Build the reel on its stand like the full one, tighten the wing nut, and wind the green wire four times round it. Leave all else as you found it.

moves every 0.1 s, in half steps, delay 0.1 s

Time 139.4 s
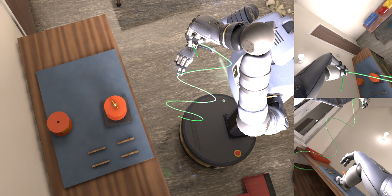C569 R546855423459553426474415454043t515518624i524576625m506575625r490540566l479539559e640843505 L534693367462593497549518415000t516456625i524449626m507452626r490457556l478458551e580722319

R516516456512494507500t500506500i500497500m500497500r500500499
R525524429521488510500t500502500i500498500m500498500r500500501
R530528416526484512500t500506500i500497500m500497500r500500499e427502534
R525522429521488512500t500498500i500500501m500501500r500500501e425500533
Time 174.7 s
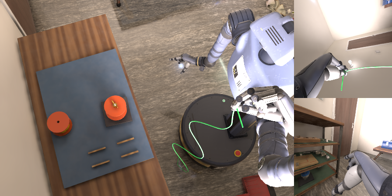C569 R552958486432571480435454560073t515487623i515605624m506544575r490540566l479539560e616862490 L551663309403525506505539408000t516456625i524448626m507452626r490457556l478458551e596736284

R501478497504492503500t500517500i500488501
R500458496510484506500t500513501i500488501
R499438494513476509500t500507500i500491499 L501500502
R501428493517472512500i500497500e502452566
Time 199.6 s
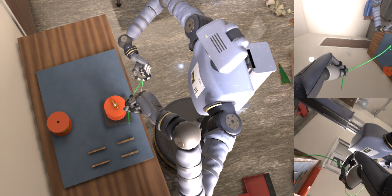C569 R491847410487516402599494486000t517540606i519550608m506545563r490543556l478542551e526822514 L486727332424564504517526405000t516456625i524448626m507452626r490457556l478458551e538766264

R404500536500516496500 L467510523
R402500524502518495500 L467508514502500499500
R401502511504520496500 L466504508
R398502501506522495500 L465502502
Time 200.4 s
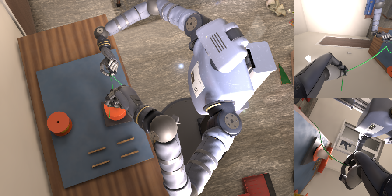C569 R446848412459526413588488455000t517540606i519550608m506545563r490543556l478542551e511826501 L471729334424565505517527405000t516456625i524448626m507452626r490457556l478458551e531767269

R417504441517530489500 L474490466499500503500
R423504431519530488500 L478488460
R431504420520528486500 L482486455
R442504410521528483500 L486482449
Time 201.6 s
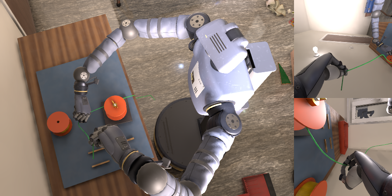C569 R421853354446568451562493422000t517541606i519550608m506545563r490543556l478542551e481812454 L465717298423564505517527405000t516456625i524448626m507452626r490457556l478458551e534762269

R532498402505490497500 L516478443e516474501
R543500407506488499500 L519478444
R555500413503486501500 L523478448
R566500421501486502500 L526478454
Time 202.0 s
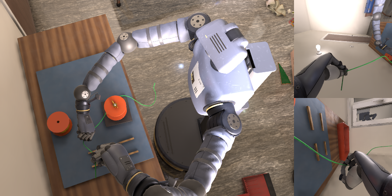C569 R430853332451571449569495428000t517541606i519550608m506545563r490543556l478542551e480811436 L469712285423564505517527405000t516456625i524448626m507452626r490457556l478458551e537756269

R576500433499484503500 L529482459
R586496444500482504500 L531488467
R569500464499486503500 L525494479
R532498484
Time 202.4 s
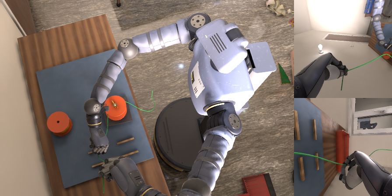C569 R446852319456570443577497436000t517541606i519550608m506545563r490543556l478542551e481811431 L475709278423564505517527405000t516456625i524448626m507452626r490457556l478458551e540753269

L502500499
R498500501
hold
hold
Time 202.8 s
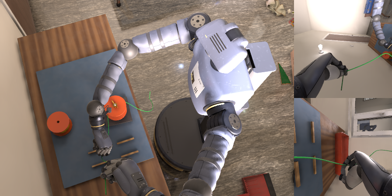C569 R447853319456570443577496437000t517541606i519550608m506545563r490543556l478542551e481811431 L475709278423564504517527405000t516456625i524448626m507452626r490457556l478458551e540753269

hold
L503498501
hold
hold
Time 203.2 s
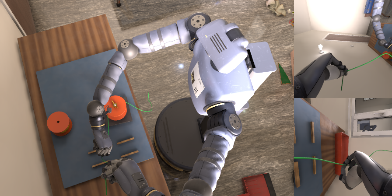C569 R447852319456569443577496437000t517541606i519550608m506545563r490543556l478542551e481811431 L475709278423564504517527405000t516456625i524448626m507452626r490457556l478458551e540753269

hold
hold
hold
hold
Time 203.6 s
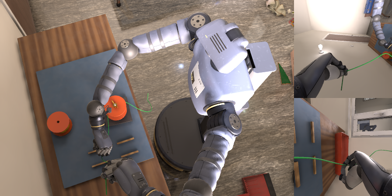C569 R447852319456570443577496437000t517541606i519550608m506545563r490543556l478542551e481811431 L475709278423564504517527405000t516456625i524448626m507452626r490457556l478458551e540753269

hold
hold
hold
hold
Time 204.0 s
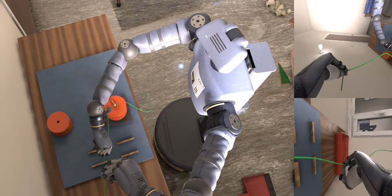C569 R447852319456570443577496437000t517541606i519550608m506545563r490543556l478542551e481811431 L475709278423564504517527405000t516456625i524448626m507452626r490457556l478458551e540753269

hold
hold
hold
hold
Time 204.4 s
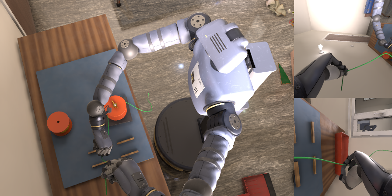C569 R447852319456570443577496437000t517541606i519550608m506545563r490543556l478542551e481811431 L475709278423564504517527405000t516456625i524448626m507452626r490457556l478458551e540753269

hold
hold
hold
hold
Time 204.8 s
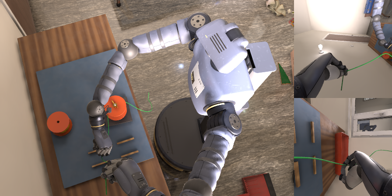C569 R447852319456570443577496437000t517541606i519550608m506545563r490543556l478542551e481811431 L475709278423564504517527405000t516456625i524448626m507452626r490457556l478458551e540753269

hold
hold
hold
hold
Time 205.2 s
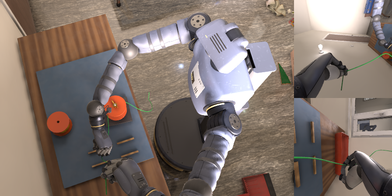C569 R447852319456570443577496437000t517541606i519550608m506545563r490543556l478542551e481811431 L475709278423564504517527405000t516456625i524448626m507452626r490457556l478458551e540753269

hold
hold
hold
hold
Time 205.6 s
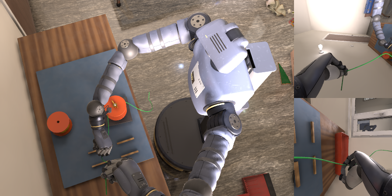C569 R447852319456570443577496437000t517541606i519550608m506545563r490543556l478542551e481811431 L475709278423564504517527405000t516456625i524448626m507452626r490457556l478458551e540753269

hold
hold
R542506490499492503500e499496507 L516496492
R585512482496484506500 L532496484
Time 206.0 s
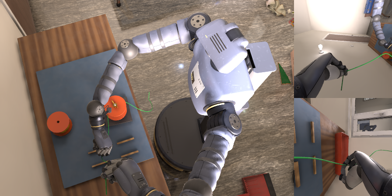C569 R450853318457569442579497439000t517541606i519550608m506545563r490543556l478542551e481810431 L476709277423564504517527405000t516456625i524448626m507452626r490457556l478458551e541753269

R604512489495480507500 L540502487
R605512500495480507500 L540508496
R603514514492480506500 L534514506
R598514527489480505500 L529518514
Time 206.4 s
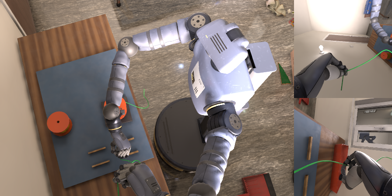C569 R474856317463564432587499451000t517541606i519550608m506545563r490543556l478542551e481813437 L485711275423564504517527405000t516456625i524448626m507452626r490457556l478458551e545757265

R593512539489478505500 L529520523
R590512547489478505500 L529522528e522530478
R587512558487480506500 L529526532e527532478
R580512567487480506500 L526530539
